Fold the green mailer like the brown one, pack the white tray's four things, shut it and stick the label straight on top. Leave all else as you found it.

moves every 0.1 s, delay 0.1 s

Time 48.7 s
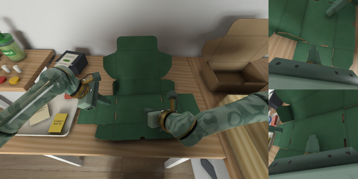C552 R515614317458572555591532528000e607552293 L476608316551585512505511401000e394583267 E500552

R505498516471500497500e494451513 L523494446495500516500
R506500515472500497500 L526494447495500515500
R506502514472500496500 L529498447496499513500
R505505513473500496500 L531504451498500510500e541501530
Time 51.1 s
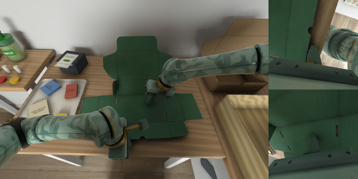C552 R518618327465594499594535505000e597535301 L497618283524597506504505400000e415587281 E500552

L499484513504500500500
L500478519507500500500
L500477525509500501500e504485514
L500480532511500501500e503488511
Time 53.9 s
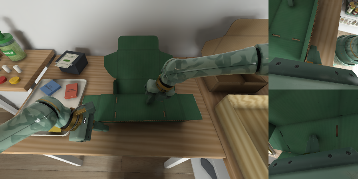C552 R518618328465594500594535504000e597535301 L471614297562577512504512401000e381580247 E500552

L513490536500500500500
L527489529495500500500
L537492518493500500500
L541498507493500500500
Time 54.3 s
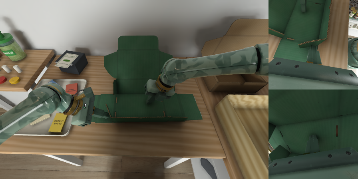C552 R518618328465594499594535504000e597535301 L478610310564576510504510401000e391584262 E500552

L540505496494500500500
L535511488495500500500
L524511487496500499500
L513509490
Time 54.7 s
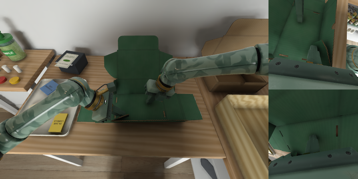C552 R518618328465594499594535504000e597535301 L494613308564577503504501400000e401589268 E500552

hold
L500502499500500500500
L490496508501500500500e495497498
L478490515503500500500e487492497
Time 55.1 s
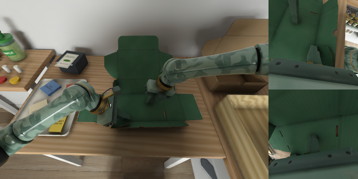C552 R518618328465594499594535504000e597535301 L495613307564577503504500400000e400589267 E500552

L466490512506500500500
L460494506507500501500
L466497501505500501500
L478499499503500500500
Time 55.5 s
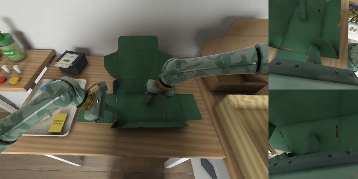C552 R518618328465594499594535505000e597535301 L480610311563577509504509400000e390583261 E500552

L491501499
L497501500501500500500
hold
hold
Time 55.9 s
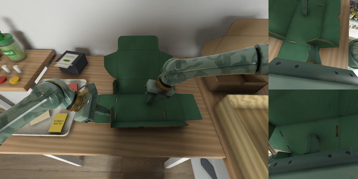C552 R518618328465594499594535505000e597535301 L476610310564576511504511401000e387583259 E500552

hold
L496497502
R500511497499500498500 L491493505499500500540
R500511497499500495500 L484487509499500503540
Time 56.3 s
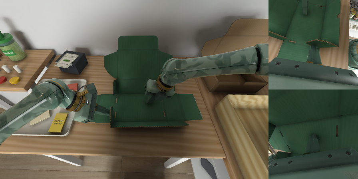C552 R518618328465594499594535505000e596535302 L475609311563577511504511401000e386581259 E500552

R500512497499500490500 L481481514498500506540
R500513497500501482500 L486476520496500514540
R499513498500502476500 L493473526493500522540
R499513503499501480500 L499473529492500526538
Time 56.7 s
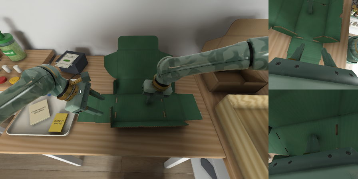C552 R518619328484599501599516503000e583528306 L469600317551585507503507400082e388571274 E500552

R498513510499500489500 L503476527493500527500
R498513516500500496500 L513486522496500527500
R499513518 L521497518499500525500
R501513513501500500500 L520502512500500518500
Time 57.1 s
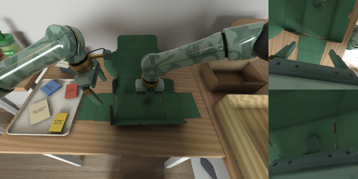C552 R517619332500600499600500503000e575528309 L473592327515599499502499400110e405554297 E500552

L514502507501500512500
L507502503
L502502502500500501500
hold
